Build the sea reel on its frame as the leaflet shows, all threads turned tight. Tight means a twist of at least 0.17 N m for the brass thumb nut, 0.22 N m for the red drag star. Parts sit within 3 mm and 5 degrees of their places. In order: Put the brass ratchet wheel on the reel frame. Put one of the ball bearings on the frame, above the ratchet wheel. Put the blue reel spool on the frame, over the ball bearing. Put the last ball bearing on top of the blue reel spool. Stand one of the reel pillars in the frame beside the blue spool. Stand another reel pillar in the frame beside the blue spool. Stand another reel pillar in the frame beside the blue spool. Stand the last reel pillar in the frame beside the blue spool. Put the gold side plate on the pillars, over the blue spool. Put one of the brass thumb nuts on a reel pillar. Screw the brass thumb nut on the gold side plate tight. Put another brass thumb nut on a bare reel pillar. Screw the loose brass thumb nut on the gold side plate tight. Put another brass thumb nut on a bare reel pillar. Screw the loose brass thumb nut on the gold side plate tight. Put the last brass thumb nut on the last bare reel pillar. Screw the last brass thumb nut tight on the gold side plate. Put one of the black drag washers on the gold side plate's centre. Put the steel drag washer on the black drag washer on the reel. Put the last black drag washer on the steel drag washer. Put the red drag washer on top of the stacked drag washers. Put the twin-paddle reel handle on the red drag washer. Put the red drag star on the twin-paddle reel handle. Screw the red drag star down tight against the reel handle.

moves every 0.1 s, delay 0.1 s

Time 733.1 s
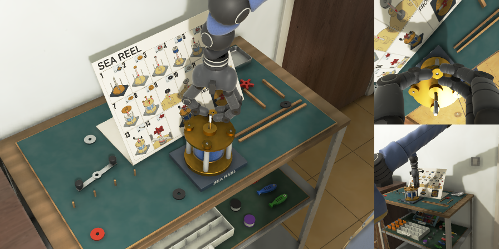C546 R517727472500600500599500483012t500480658i515515660m485514660e605590512

R501492498t500499500i500501500m500501500
R502488496t500498500i500502500m500502500
R504484493t500497499i500503499m500504499
R507487490t500496500i500504500m500505500
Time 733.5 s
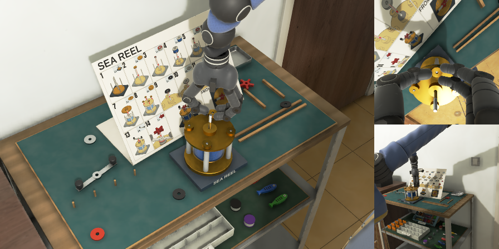C546 R517723472500600500599500483015t500479659i515517661m485515660e607588512

R510494488t500489500i500512500m500514500
R516499486t500485504i500520505m500520506
R519500487t500482513i500525517m500526518e511499502
R513499501t500485517
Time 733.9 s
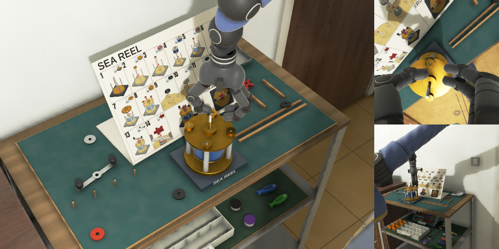C546 R523721467500600500599500483043t500466661i515532664m485532664e610586512

R504498517
R503499523i500502503
R509502519t500499502
R516503511t500502499
